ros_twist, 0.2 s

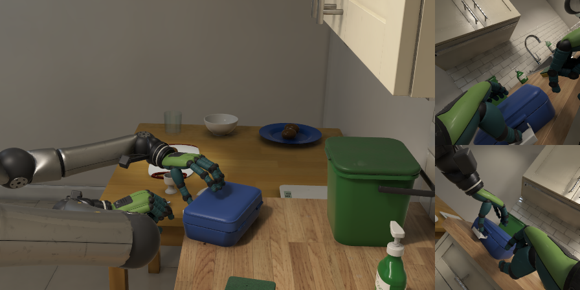R 598 74 49, 70 -16 -70, 68 -16 71, 14, tips 15 26 125, 15 67 125, 6 44 74, -10 40 66, -21 39 60. L 723 100 76, 21 -63 -74, -24 70 -67, 82, tips 15 2 124, 21 -96 126, 4 -95 125, -12 -96 122, -27 -93 108. Camera 14 -967 683, 54 77 -35, 82 -57 2

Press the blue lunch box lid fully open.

right_twist: {linear: {x: 0.008, y: -0.011, z: 0.002}, angular: {x: 0.00, y: 0.00, z: 0.00}}
right_gripper: {position: 0.014}
right_thumb: {thumb_x: 0.000, thumb_y: 0.000, thumb_z: 0.000}
right_index: {index_x: 0.000, index_y: 0.000, index_z: 0.000}
right_middle: {middle_x: 0.000, middle_y: 0.000, middle_z: 0.000}
right_ring: {ring_x: 0.000, ring_y: 0.000, ring_z: 0.000}
right_little: {little_x: 0.000, little_y: 0.000, little_z: 0.000}
left_twist: {linear: {x: 0.015, y: -0.025, z: -0.016}, angular: {x: 0.00, y: 0.00, z: 0.00}}
left_gripper: {position: 0.082}
left_thumb: {thumb_x: 0.000, thumb_y: 0.000, thumb_z: 0.000}
left_index: {index_x: 0.000, index_y: 0.000, index_z: 0.000}
left_middle: {middle_x: 0.000, middle_y: 0.000, middle_z: 0.000}
left_ring: {ring_x: 0.000, ring_y: 0.000, ring_z: 0.000}
left_little: {little_x: 0.000, little_y: 0.000, little_z: 0.000}
